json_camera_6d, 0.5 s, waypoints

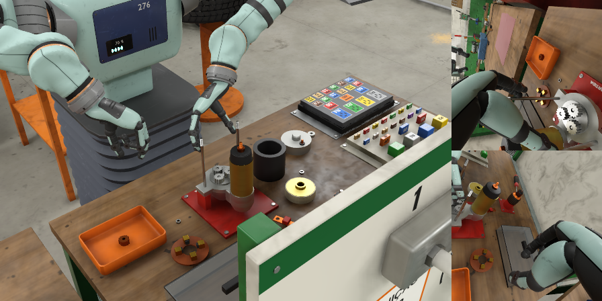R -167 3 912, 3 80 60, 98 9 -18, 14, tips 12 21 105, 13 58 105, 5 37 62. L -22 -27 1099, 30 92 26, 78 -39 48, 81, tips 13 8 104, 18 -87 105, 4 -87 105. Base. Camera 795, -3 -80 -60
{"right": {"position": [-0.167, 0.003, 0.912], "rotation": [0.199, -0.593, 0.780, 0.979, 0.092, -0.180], "gripper": 0.014, "thumb": [0.012, 0.021, 0.105], "index": [0.013, 0.058, 0.105], "middle": [0.005, 0.037, 0.062]}, "left": {"position": [-0.022, -0.027, 1.099], "rotation": [-0.542, -0.056, 0.839, 0.784, -0.393, 0.480], "gripper": 0.081, "thumb": [0.013, 0.008, 0.104], "index": [0.018, -0.087, 0.105], "middle": [0.004, -0.087, 0.105]}, "base": [0.000, 0.000, 0.000]}

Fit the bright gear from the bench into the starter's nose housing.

{"right": {"position": [-0.167, 0.003, 0.911], "rotation": [0.199, -0.593, 0.781, 0.979, 0.092, -0.180], "gripper": 0.015, "thumb": [0.012, 0.021, 0.105], "index": [0.013, 0.058, 0.105], "middle": [0.005, 0.037, 0.061]}, "left": {"position": [0.036, -0.077, 1.062], "rotation": [-0.756, -0.069, 0.651, 0.593, -0.494, 0.636], "gripper": 0.081, "thumb": [0.013, 0.008, 0.104], "index": [0.018, -0.087, 0.105], "middle": [0.004, -0.087, 0.105]}, "base": [0.000, 0.000, 0.000]}
